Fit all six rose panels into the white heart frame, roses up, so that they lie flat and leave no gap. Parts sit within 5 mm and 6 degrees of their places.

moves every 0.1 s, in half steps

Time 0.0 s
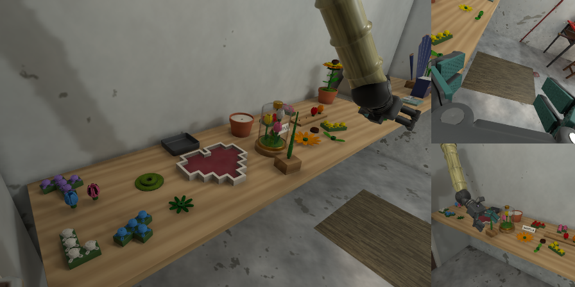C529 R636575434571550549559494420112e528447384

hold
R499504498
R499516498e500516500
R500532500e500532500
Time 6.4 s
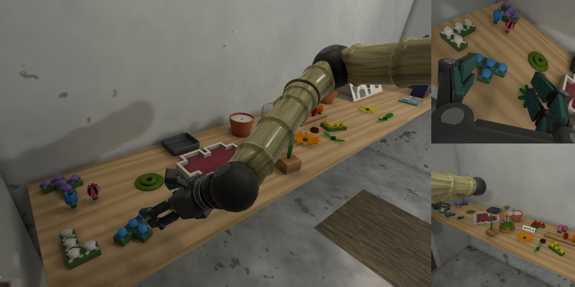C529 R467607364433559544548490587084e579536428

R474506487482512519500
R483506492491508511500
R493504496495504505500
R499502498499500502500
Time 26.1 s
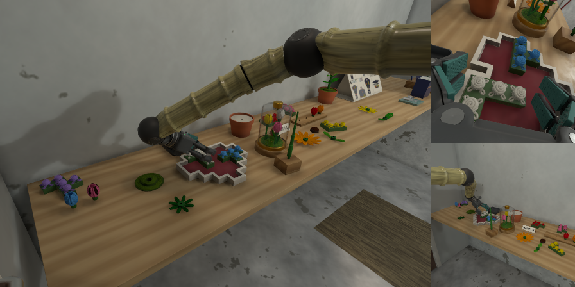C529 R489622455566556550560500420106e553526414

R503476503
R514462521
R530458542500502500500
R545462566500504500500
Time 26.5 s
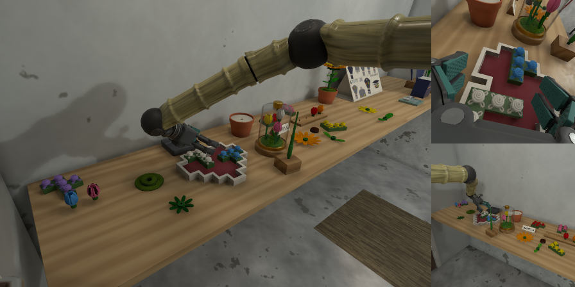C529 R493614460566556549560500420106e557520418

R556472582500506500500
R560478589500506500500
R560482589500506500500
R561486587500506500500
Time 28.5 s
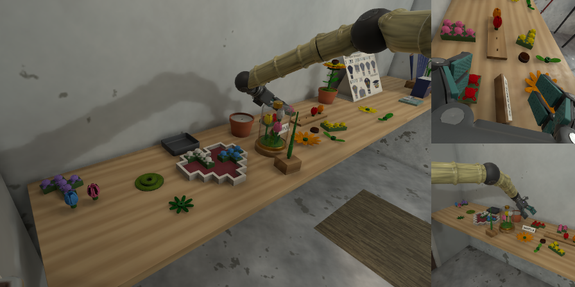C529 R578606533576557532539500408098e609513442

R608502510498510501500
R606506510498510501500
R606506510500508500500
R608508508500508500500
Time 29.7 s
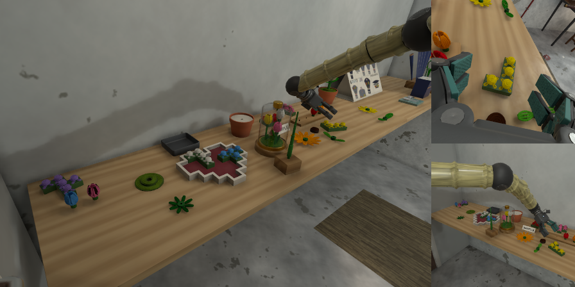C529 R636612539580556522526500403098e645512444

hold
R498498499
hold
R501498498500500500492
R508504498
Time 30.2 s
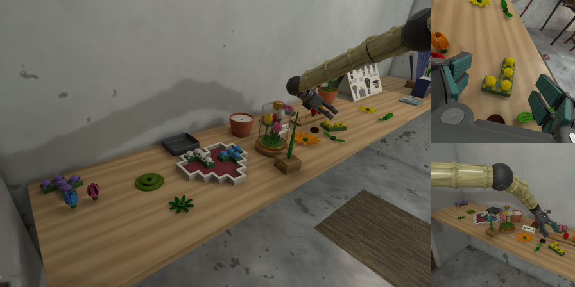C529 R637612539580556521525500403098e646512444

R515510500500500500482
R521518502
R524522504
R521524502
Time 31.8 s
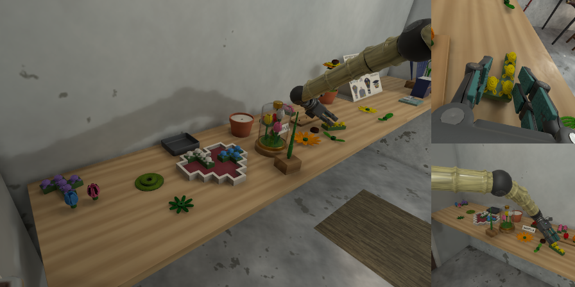C529 R643623539580556521525500403041e644519443

hold
R498486499
R496472499500498500497
R478452496502492499500e527466499
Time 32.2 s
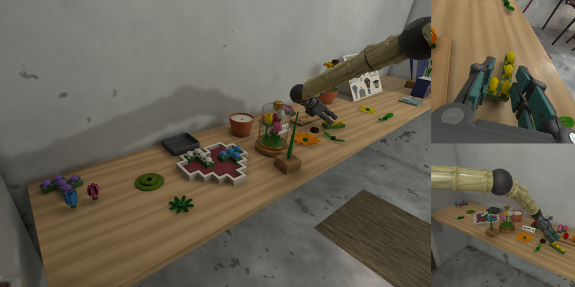C529 R642620540580556521526500403036e645517443

R456438489502486499500
R432432485500478500500
R417434485500472500500
R406434482500468500500
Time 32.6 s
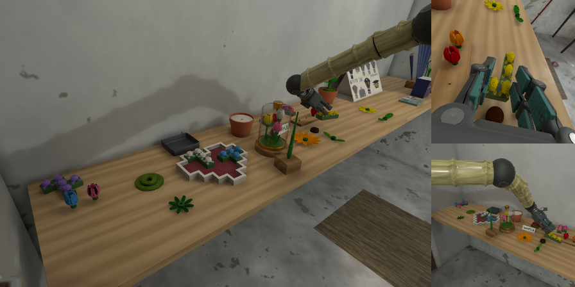C529 R629607537575556534541500409035e651506443

R404438481499468498500
R404442483499468498500
R404446483500466500500
R402446481500466500500
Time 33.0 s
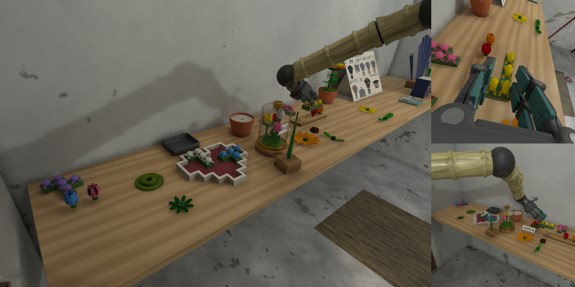C529 R608595533564556552563500422035e651496443

R403446479502468499500
R401448477500468500500
R401452477500466500500
R400456475500466500500
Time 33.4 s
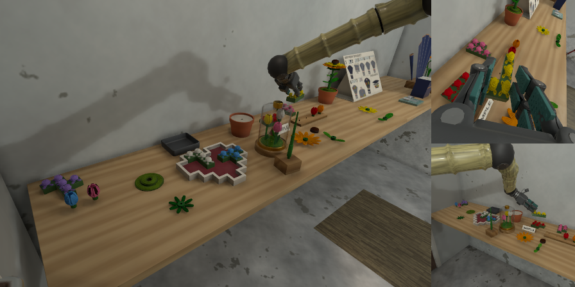C529 R586584529549556566580500440035e648489443

R399462472500468500500e481478499
R396470468500470500500e475486501
R395482464500470500500
R395492458500468500500
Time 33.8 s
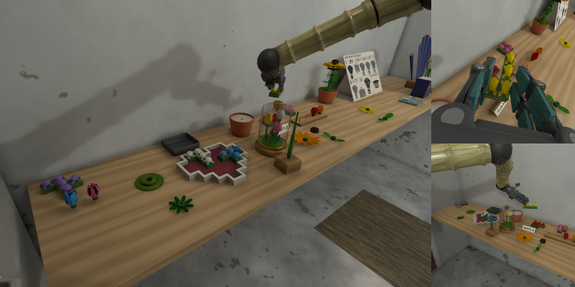C529 R563578522533556576592500461035e642485443

R397500456502468499500
R399506451502468499500
R402512446500468500500
R414522434501468502500
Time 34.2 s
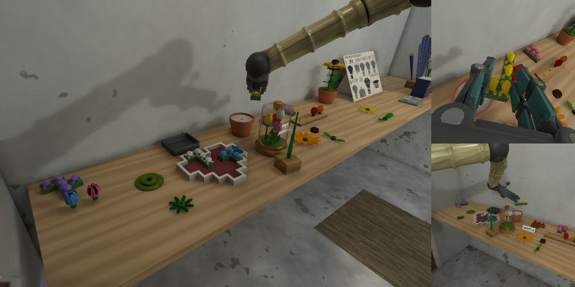C529 R541579512514556582599499484035e633484443

R425530423501468502500
R437536414500466500500
R446538409500468500500
R453540405500468500500
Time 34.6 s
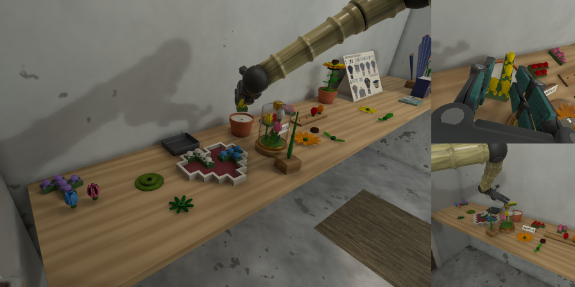C529 R527586494494555583600500508035e629485443

R457542404500468500500
R457542404499470502500
R457540404499470502500
R457540404500470500500
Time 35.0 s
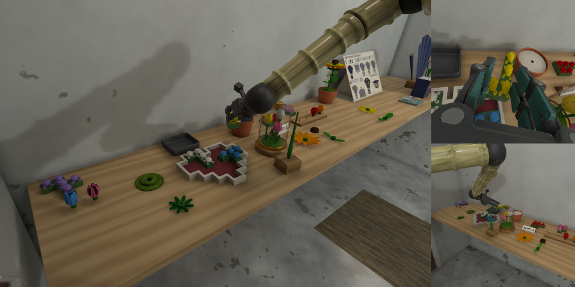C529 R517595473474555579595500530035e625489443

R459542403500470500500
R460542405500470500500
R463542411500470500500
R469534424500476500500
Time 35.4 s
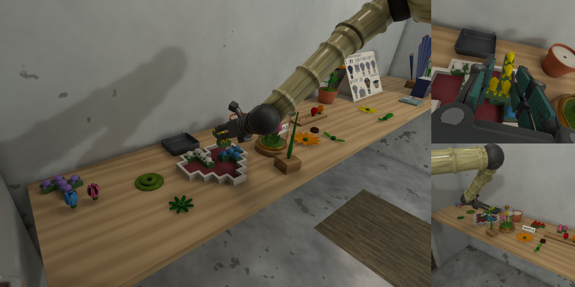C529 R508604452458555572586500551035e618494443

R475528438498480501500
R481520460500486500500
R489512476500492500500
R495506489
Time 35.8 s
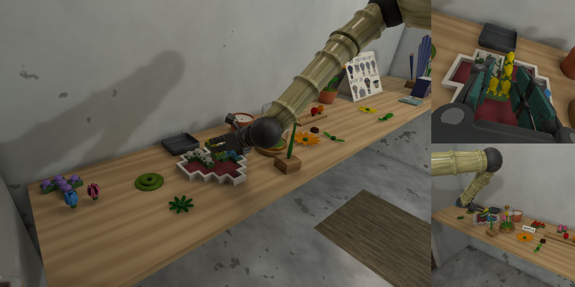C529 R504609442451556567580500560035e614497443

R499502496
hold
hold
R504504499
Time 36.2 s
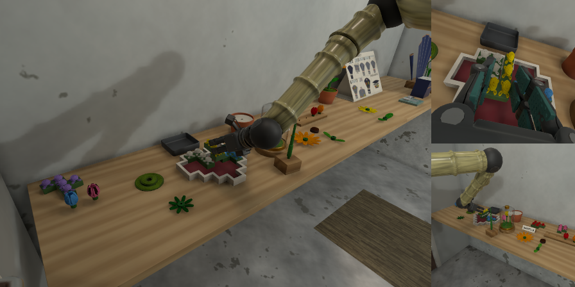C529 R504610442450556566580500560035e614497443

R506508498
R506516498
R504520499
R502522499
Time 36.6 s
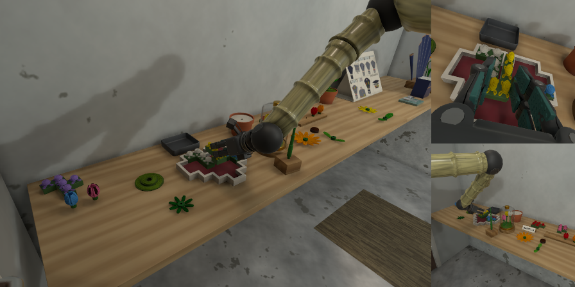C529 R505613442450556566580500560035e614499443

R502522499
R499520498
R499516498
R500514500
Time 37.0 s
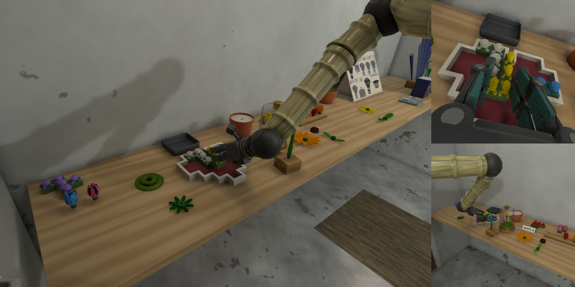C529 R506618442450556567580500560035e613503443

R500514500
R498514499
R498514499
R498510501
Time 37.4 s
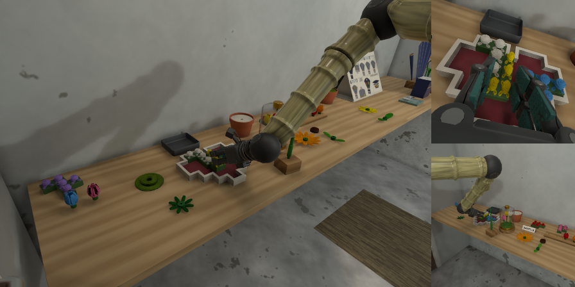C529 R505621442450556567580500560035e611505442

R496506501500500500535
hold
hold
hold
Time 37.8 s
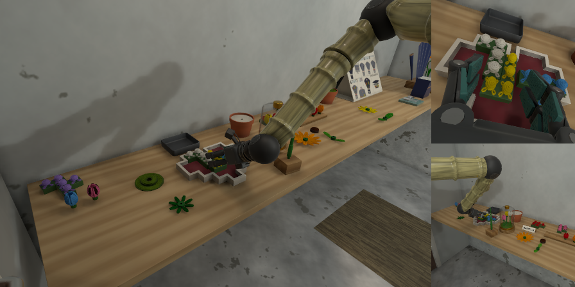C529 R505621442450556566580500560071e611506442

hold
hold
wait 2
R500488500
R501474502
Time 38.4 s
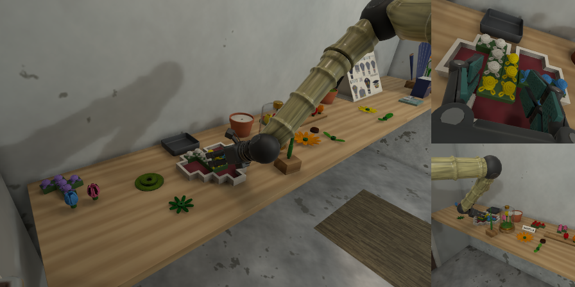C529 R505621442450556566580500560071e611505442

R506452515
R513436534
R522428558500502500500e553436504
R531428575e563438502
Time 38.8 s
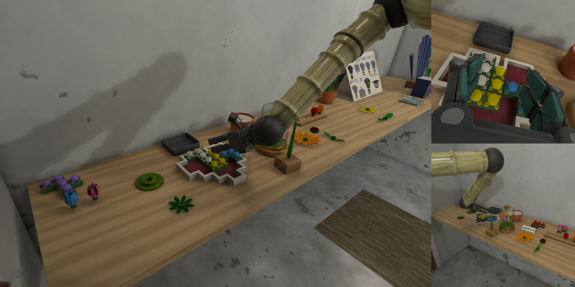C529 R508608449451556567580500559071e619495443

R531432583498502499500
R534438588497502497503
R534438588
R537440589498502499505
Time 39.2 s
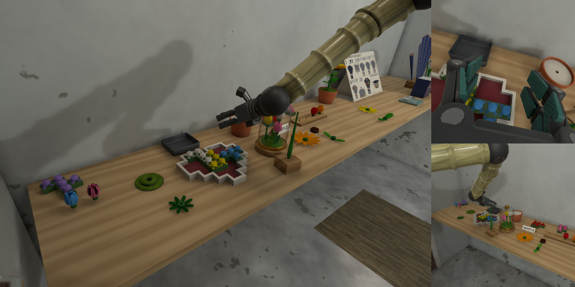C529 R515594468452557566581500559074e634484443

R537442591497502497500
R537446591497502497505
R542452592497502497500
R546458593497502497505
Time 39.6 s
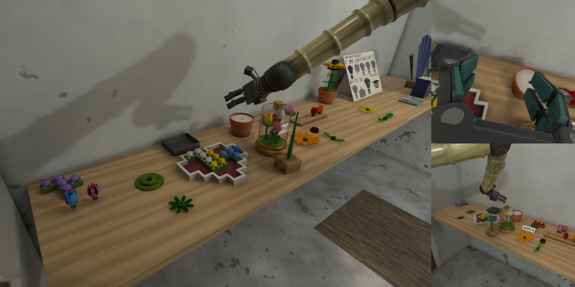C529 R524583488454560566582500558083e646476441

R552470592497500497500e534470489
R559480594498502499504
R565492592498502499500
R568502589497502497500
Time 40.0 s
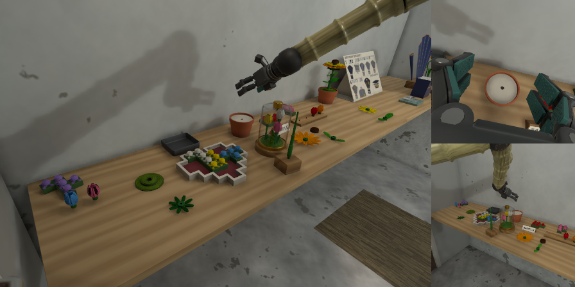C529 R536578509455562564582501557093e654472439

R569510587497502497503
R570518582
R574532573499502498500
R578546564
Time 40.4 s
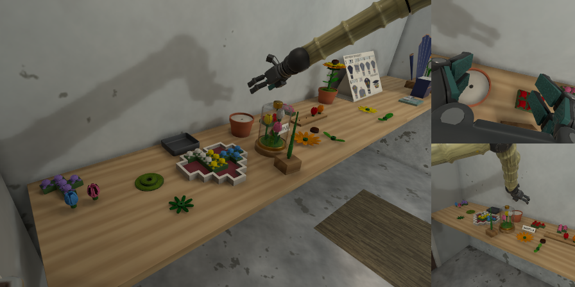C529 R552583527456564564583500556096e659474438

R574560552502504501500
R571572541503506503500
R569578531505504503500
R565578526505504503500
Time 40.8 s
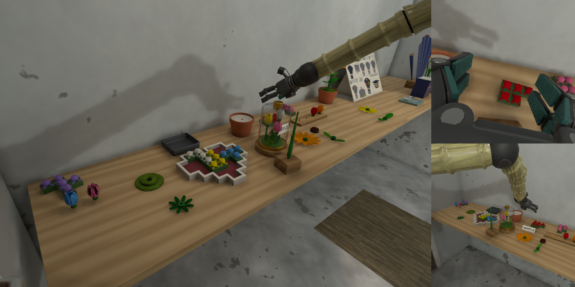C529 R568598537457562566584500554096e667489439

R555568518505504503500
R541554512
R527536507502502501500
R513520503
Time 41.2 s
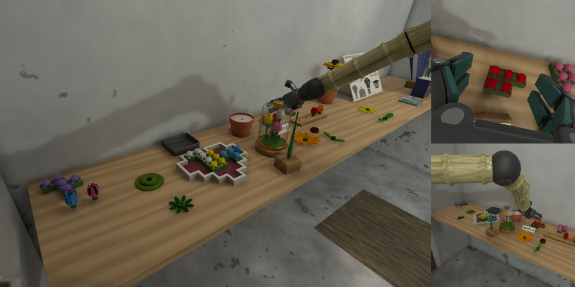C529 R578611541458561568585500552096e672501438

R506508498
hold
hold
hold
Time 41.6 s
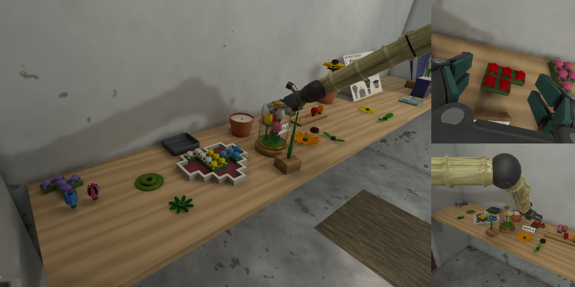C529 R579612541458560568585500552096e673502438

hold
hold
R496506507500500500493
R492514515500500500484
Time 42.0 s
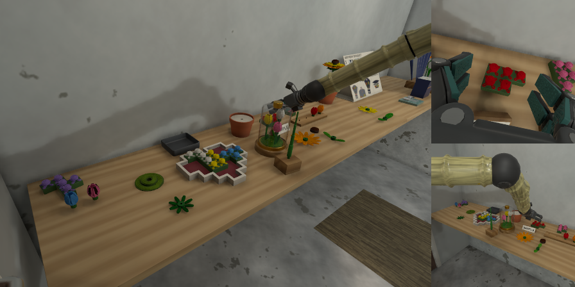C529 R578612541458560568585500552096e672503439

R486520518
R483524521502500499494
R486528516
R491528513
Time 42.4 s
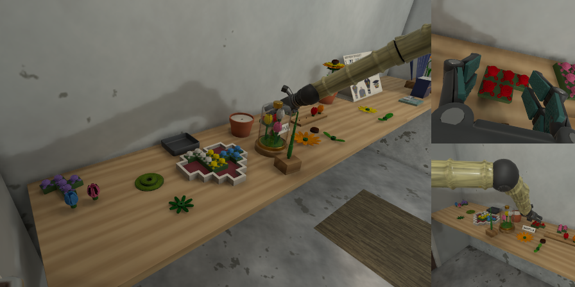C529 R575618546458560568585500552078e666508440

R496528507
R498524501
R501518498
R499510498
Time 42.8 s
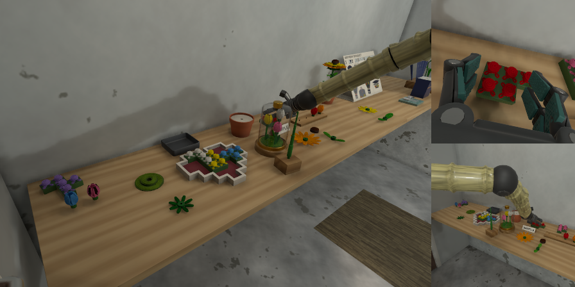C529 R575624547458560568585500552078e664513440

hold
R499498498500500500460
R501496496500500500460
R501494496500500500460
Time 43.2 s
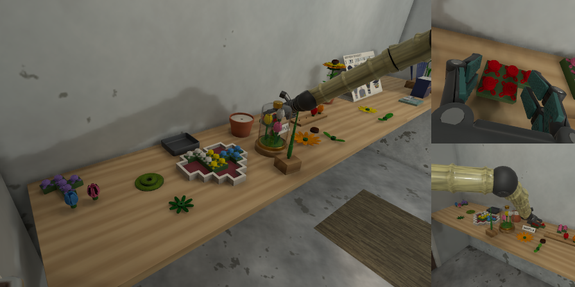C529 R575624547458560568585500552066e664513440

R499496498500500500468
hold
R499498498
hold
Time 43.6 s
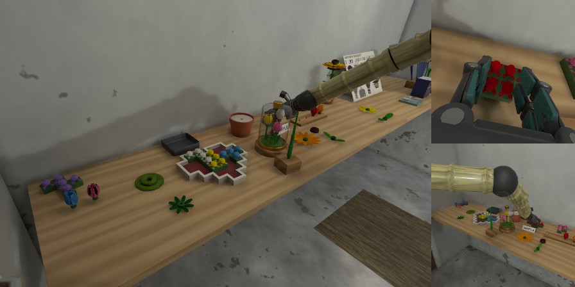C529 R575624546458560568585500552046e664513440

hold
hold
hold
hold
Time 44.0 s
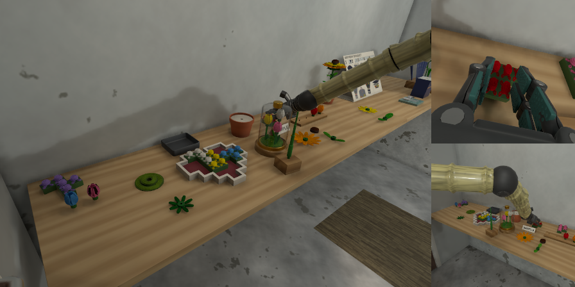C529 R575624546458560568585500552037e664513440

hold
R499498498500500500496
hold
R498492499
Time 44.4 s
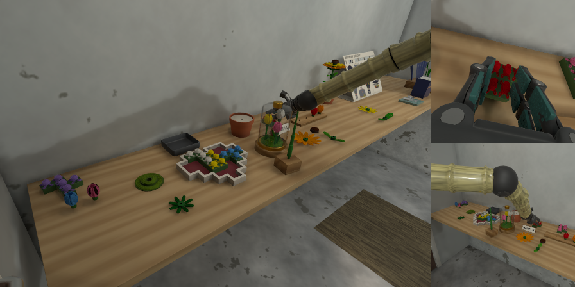C529 R575624546458560568585500552036e664513440

R499480498
R491460498500504500500
R475440501500508500500
R454422500499514498500
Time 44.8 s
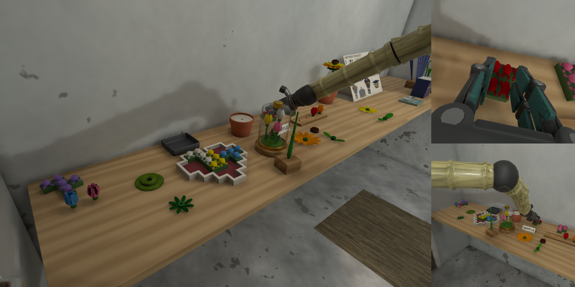C529 R573616547460560569587500550035e664507441

R439414498499520498496e437414511
R425414491498524499509e420418511
R415420486497528497500
R410438473499532496500
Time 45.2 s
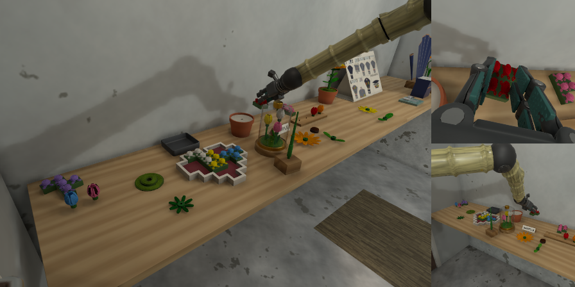C529 R558599546472561574594500535035e649490443

R405458457501536498500
R408480444502538499500
R413498433502538499500
R423510422502534499500
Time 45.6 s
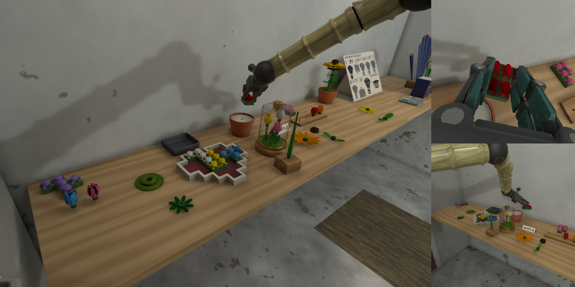C529 R539593535494561579600500508036e628486443

R426514410502532499507
R432514404500532500500
R436516401500532500500
R440516402499530498500
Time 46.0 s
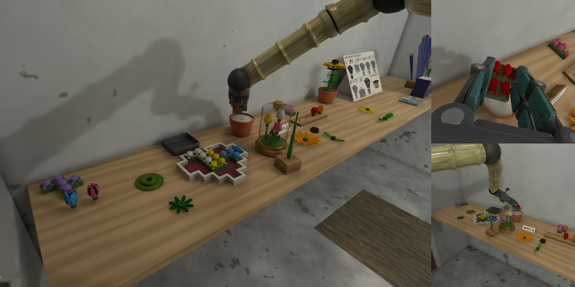C529 R525596515512560579599500485036e609489441

R440512400499528498500
R440512400500528500500
R440512400500530500500
R440514400499530498500
